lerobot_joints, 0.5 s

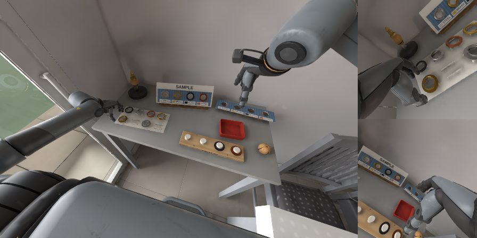R joints 73 66 -40 116 -110 95 -120, 495 -98 336, 0 0 -100, 100 0 0, 96, tips 17 -13 122, 29 106 123, 6 107 125, -18 107 121. L joints -21 74 2 109 58 -43 21, 484 505 51, -1 0 -100, -100 -4 1, 60, tips 17 -8 124, 27 -85 125, 6 -85 124, -13 -40 66. Torso joints 696. Base. Camera 124 20 595, 61 17 -78, 26 -96 0
{"right_j1.pos": 72.9, "right_j2.pos": 66.3, "right_j3.pos": -40.0, "right_j4.pos": 116.3, "right_j5.pos": -109.9, "right_j6.pos": 95.5, "right_j7.pos": -120.0, "right_grip.pos": 100, "right_thumb_x.pos": 16.8, "right_thumb_y.pos": -12.7, "right_thumb_z.pos": 121.9, "right_index_x.pos": 29.1, "right_index_y.pos": 106.0, "right_index_z.pos": 123.5, "right_middle_x.pos": 5.6, "right_middle_y.pos": 107.0, "right_middle_z.pos": 124.6, "right_ring_x.pos": -18.0, "right_ring_y.pos": 106.8, "right_ring_z.pos": 121.1, "left_j1.pos": -20.7, "left_j2.pos": 74.2, "left_j3.pos": 2.5, "left_j4.pos": 109.4, "left_j5.pos": 58.4, "left_j6.pos": -43.5, "left_j7.pos": 20.5, "left_grip.pos": 63, "left_thumb_x.pos": 16.5, "left_thumb_y.pos": -8.3, "left_thumb_z.pos": 123.6, "left_index_x.pos": 27.0, "left_index_y.pos": -84.7, "left_index_z.pos": 124.8, "left_middle_x.pos": 5.6, "left_middle_y.pos": -84.9, "left_middle_z.pos": 124.4, "left_ring_x.pos": -13.1, "left_ring_y.pos": -40.1, "left_ring_z.pos": 66.3, "t1.pos": 695.9, "forward.pos": 0.0, "left.pos": 0.0, "turn_left.pos": 0.0}

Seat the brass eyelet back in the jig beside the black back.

{"right_j1.pos": 73.0, "right_j2.pos": 66.2, "right_j3.pos": -40.0, "right_j4.pos": 116.3, "right_j5.pos": -109.9, "right_j6.pos": 95.5, "right_j7.pos": -120.0, "right_grip.pos": 100, "right_thumb_x.pos": 16.8, "right_thumb_y.pos": -12.7, "right_thumb_z.pos": 121.9, "right_index_x.pos": 29.1, "right_index_y.pos": 105.9, "right_index_z.pos": 123.5, "right_middle_x.pos": 5.6, "right_middle_y.pos": 107.0, "right_middle_z.pos": 124.6, "right_ring_x.pos": -18.0, "right_ring_y.pos": 106.8, "right_ring_z.pos": 121.1, "left_j1.pos": -18.4, "left_j2.pos": 71.9, "left_j3.pos": -1.9, "left_j4.pos": 110.1, "left_j5.pos": 53.8, "left_j6.pos": -43.1, "left_j7.pos": 22.3, "left_grip.pos": 63, "left_thumb_x.pos": 16.6, "left_thumb_y.pos": -8.1, "left_thumb_z.pos": 123.5, "left_index_x.pos": 26.8, "left_index_y.pos": -84.3, "left_index_z.pos": 124.8, "left_middle_x.pos": 5.6, "left_middle_y.pos": -84.9, "left_middle_z.pos": 124.5, "left_ring_x.pos": -13.2, "left_ring_y.pos": -40.0, "left_ring_z.pos": 66.1, "t1.pos": 695.9, "forward.pos": 0.0, "left.pos": 0.0, "turn_left.pos": 0.0}
